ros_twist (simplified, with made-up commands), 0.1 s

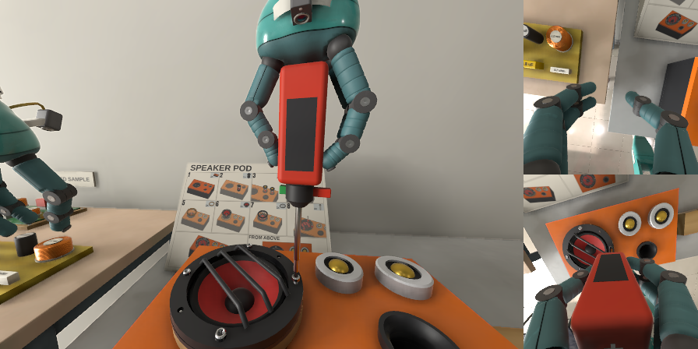R 383 -13 287, 1 0 -100, -19 -98 0, 35, tips 0 -26 145, 12 27 146, -12 27 146. L 388 326 199, 29 6 -95, 8 -100 -4, 40, tips 0 29 146, 12 -28 147, -12 -28 147. Base. Camera 199 9 292, 98 9 -15, 10 -100 0

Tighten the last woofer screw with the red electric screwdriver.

right_twist: {linear: {x: 0.000, y: 0.000, z: 0.000}, angular: {x: 0.00, y: 0.00, z: 0.00}}
right_gripper: {position: 0.020}
right_thumb: {thumb_x: 0.000, thumb_y: 0.000, thumb_z: 0.000}
right_index: {index_x: 0.000, index_y: 0.000, index_z: 0.000}
right_middle: {middle_x: 0.000, middle_y: 0.000, middle_z: 0.000}
left_twist: {linear: {x: 0.000, y: 0.000, z: 0.000}, angular: {x: 0.00, y: 0.00, z: 0.00}}
left_gripper: {position: 0.040}
left_thumb: {thumb_x: 0.000, thumb_y: 0.000, thumb_z: 0.000}
left_index: {index_x: 0.000, index_y: 0.000, index_z: 0.000}
left_middle: {middle_x: 0.000, middle_y: 0.000, middle_z: 0.000}
cmd_vel: {linear: {x: 0.000, y: 0.000}, angular: {z: 0.00}}
